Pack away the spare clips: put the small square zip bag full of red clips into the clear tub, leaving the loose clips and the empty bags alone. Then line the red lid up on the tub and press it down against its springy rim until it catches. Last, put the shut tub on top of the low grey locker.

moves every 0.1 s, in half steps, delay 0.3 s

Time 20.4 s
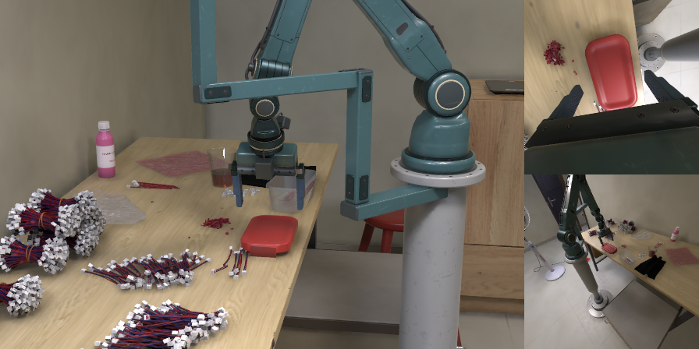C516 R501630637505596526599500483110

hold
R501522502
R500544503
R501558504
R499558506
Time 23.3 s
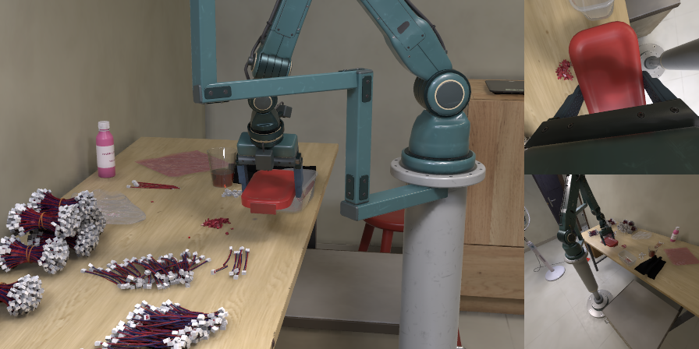C516 R504623650509593536597499477097

R525500618513506497500
R524502614513506497500
R519500595510504497500
R513500571507502499500
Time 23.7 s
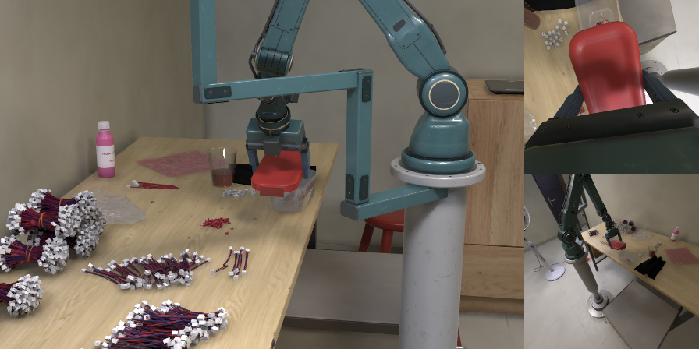C516 R509622674512589543597499474097

R510500548506502501500
R505500529
hold
R500500503
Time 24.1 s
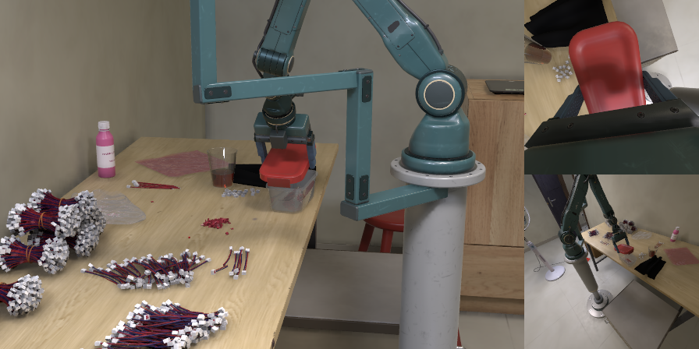C516 R513623692515586548596500471097

hold
hold
R501514502502500499500
R501526504
R502532506
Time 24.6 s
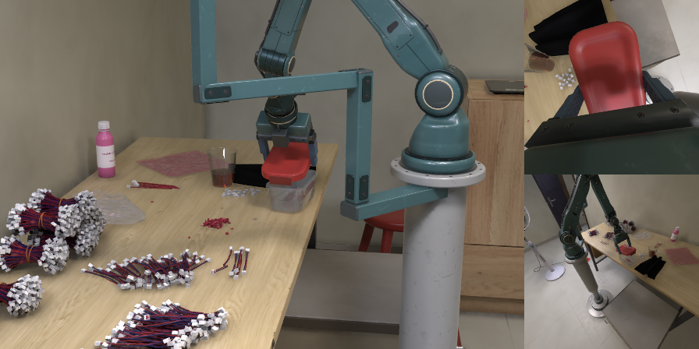C516 R514623694515586549596500471097

R501526507
R502518509
R504508512
R504504512
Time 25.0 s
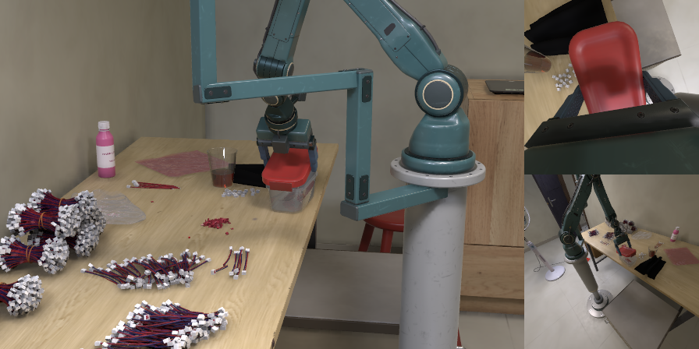C516 R514628695515585550596500471097

R503502510498500501500
R502506509491500502500
R502512506484500505500
R502516506478500507500
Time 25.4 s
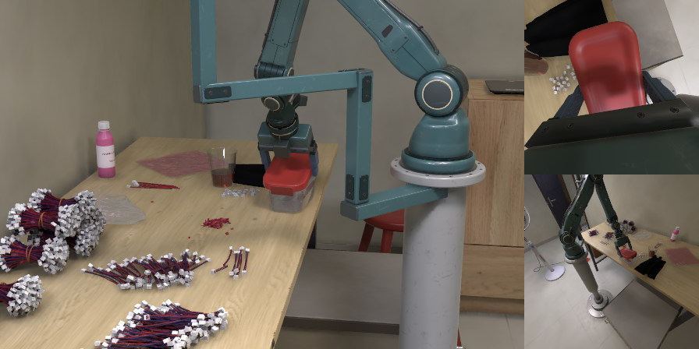C516 R515629697515585550596500471097

R501518504476500509500
R501518502477500506500
R501516502479500506500
R500514500484500505500
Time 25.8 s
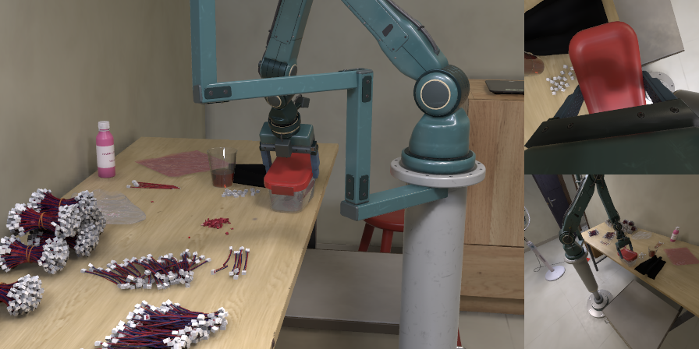C516 R515632698512591540596500471097

R501512502488500504500
R500510500
R500508500
R500506500
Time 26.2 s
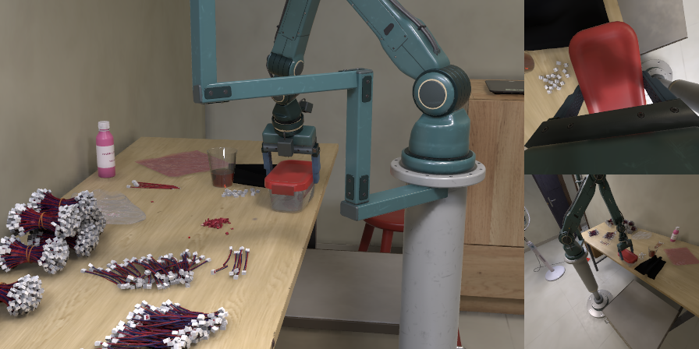C516 R515635699508596527596500471097

hold
R500502500500500500500
hold
hold
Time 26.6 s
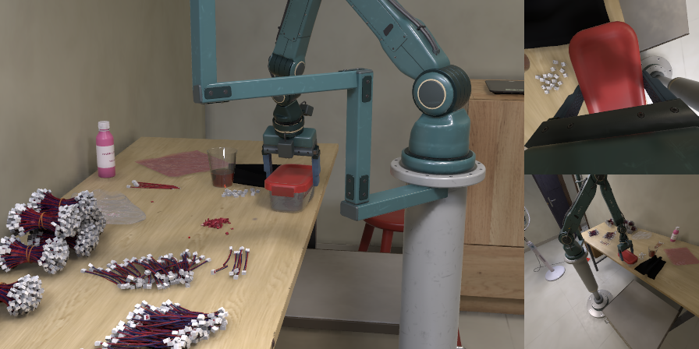C516 R515636699508596525596500471097

R501508502
R501512502
R501516502
R501518502
hold
R500514503
R501504502
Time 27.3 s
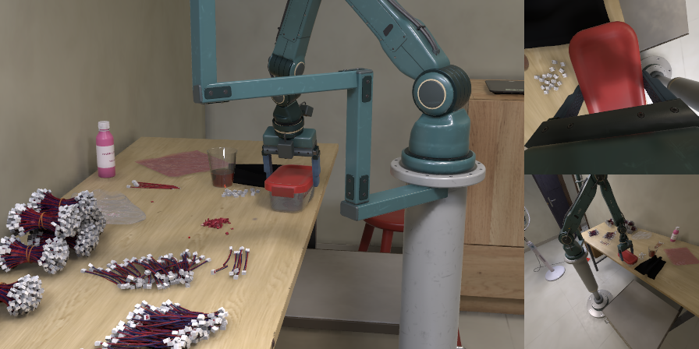C516 R515637699508596525596500471097

R500492500
R500472500
R500452500
R500448500
R500454500
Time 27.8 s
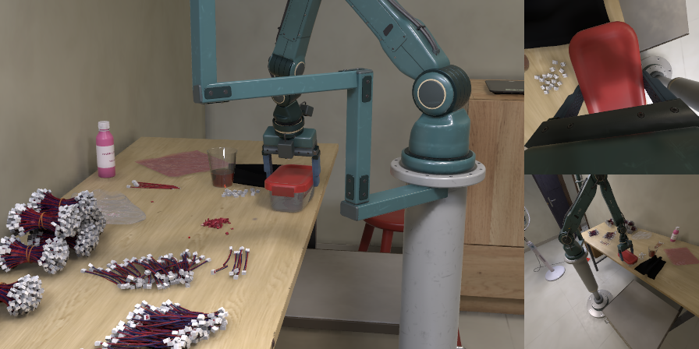C516 R515635699508596525596500471097

R500472500
hold
hold
hold
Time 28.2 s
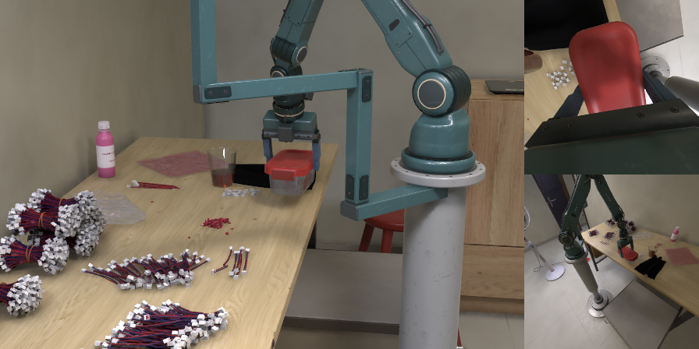C516 R515626699508596525596500471097

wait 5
R518498514
R540496532
R564496552
R580496562
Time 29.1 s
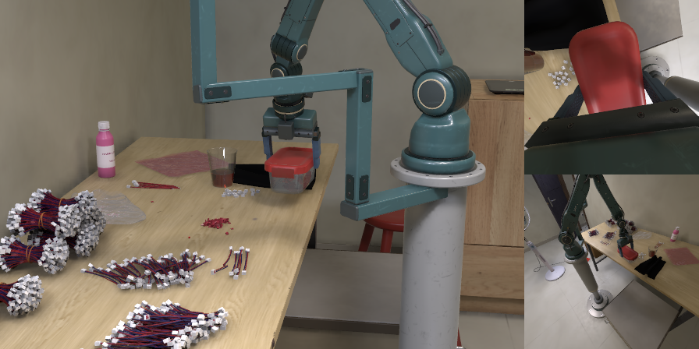C516 R516626699508596525596500471097

R590496569
R591496570
R590500572
R593504572
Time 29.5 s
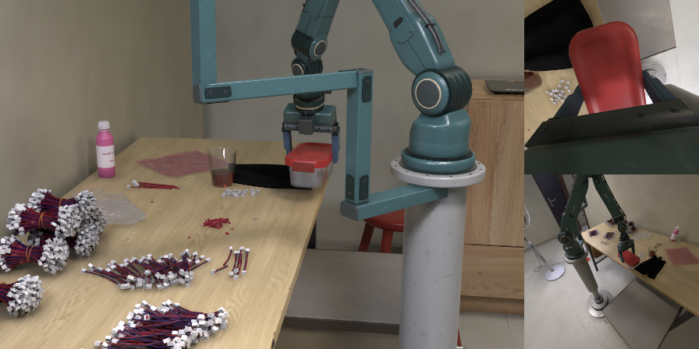C516 R531625711507597525596500471097

R591512570
R591520570
R587534569
R582548565
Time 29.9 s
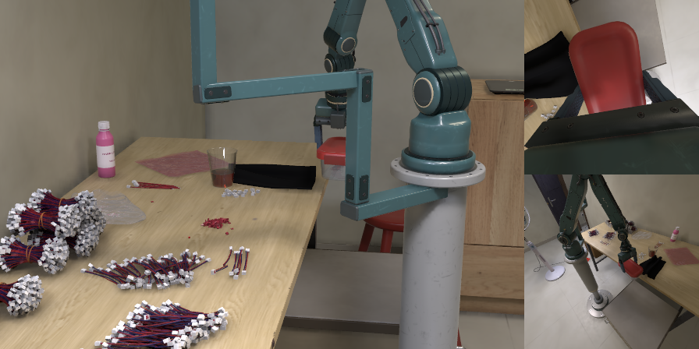C516 R550626725507597525596500471097

R576564560
R568576553
R555588543
R546598535
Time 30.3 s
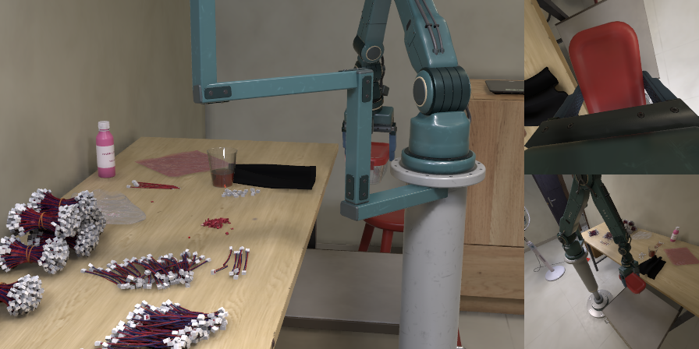C516 R567635739508597525596500471097

R537606527
R530610522501500502500
R523610520
R522610518
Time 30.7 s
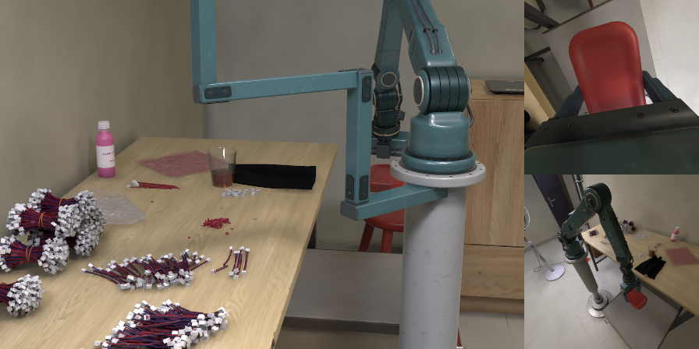C516 R577655746508596525596500471097

R522612518
R522614515
R518614514
R514612512
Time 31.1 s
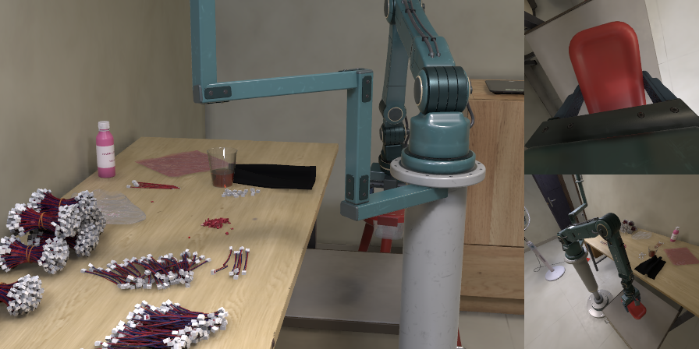C516 R582678750507596525596501471097

R508602507
R502586503
R500564500
R500544500
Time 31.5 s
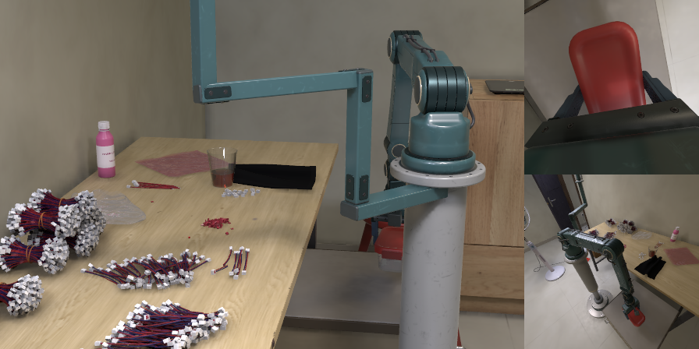C516 R585700752507596525596501471097

R500532500
R500526500
R499516498
hold
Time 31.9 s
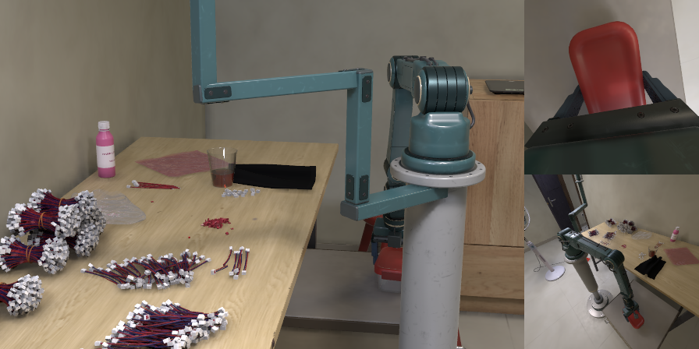C516 R585711752507596526596501471097

hold
hold
hold
R499510498500500500513
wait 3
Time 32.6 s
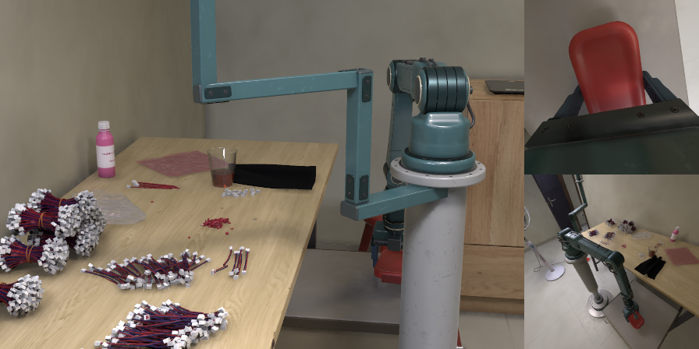C516 R585712752507596526596501471097

R500486497
R499456493
R496426485
R494404479
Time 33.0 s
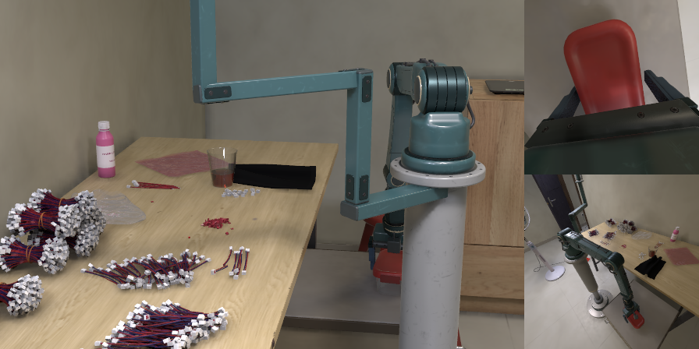C516 R585712752507596526596501471110

R495394474
R498394471
R499406473
R498428478
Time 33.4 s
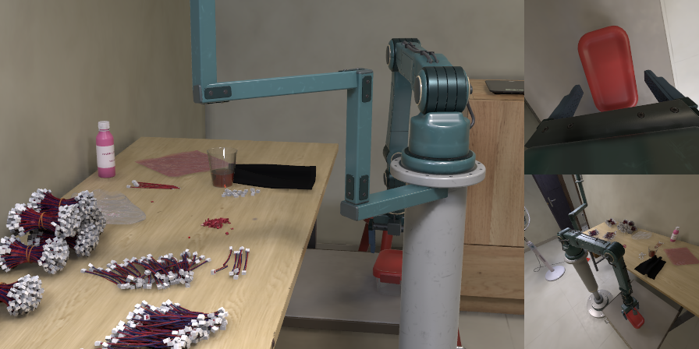C516 R584695748507596526596501471110

R498456488
R499480496
hold
hold
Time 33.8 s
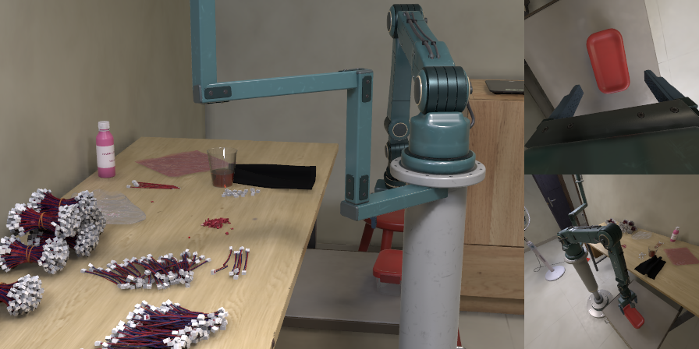C516 R583679744507596526596501471110

hold
R500500500
hold
hold
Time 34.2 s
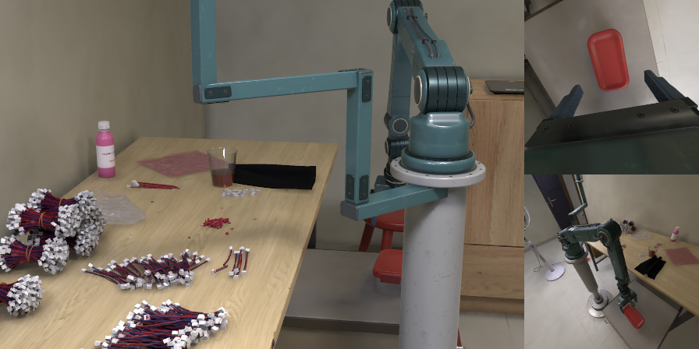C516 R583679744507596526596501471110

hold
hold
hold
hold
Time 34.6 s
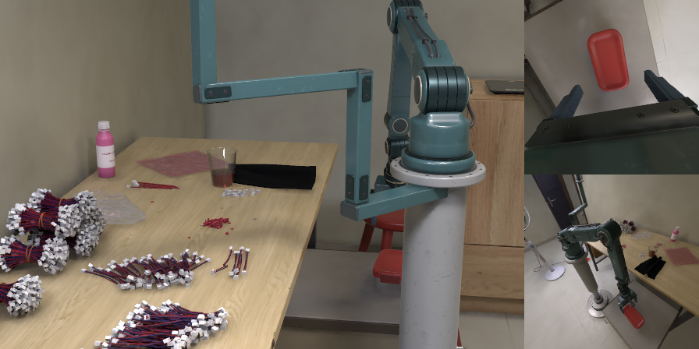C516 R583679744507596526596501471110

done
